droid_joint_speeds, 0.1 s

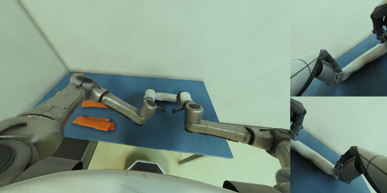R joints 34 54 -73 125 -17 -75 93, 581 -187 185, 42 -1 -91, 91 -1 42, 0, tips 18 47 131, 23 63 135, 7 62 134, -11 58 132. L joints 65 32 -101 117 -3 -94 116, 580 4 184, 41 -1 -91, -91 0 -41, 0, tips 18 -47 132, 21 -62 135, 6 -60 134, -11 -56 131. Torso joints 793. Base. Head 6 50. Camera 132 7 739, 64 7 -77, 11 -99 0

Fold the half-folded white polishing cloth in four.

[-0.12, 0.03, -0.07, 0.09, -0.11, -0.05, 0.04, 1.00, 0.000, 0.000, 0.000, 0.000, 0.000, 0.000, 0.000, 0.000, 0.000, 0.000, 0.000, 0.000, -0.12, -0.03, -0.07, 0.08, -0.14, -0.14, 0.03, 1.00, 0.000, 0.000, 0.000, 0.000, 0.000, 0.000, 0.000, 0.000, 0.000, 0.000, 0.000, 0.000, 0.000, 0.000, 0.000, 0.00, 0.00, 0.00]
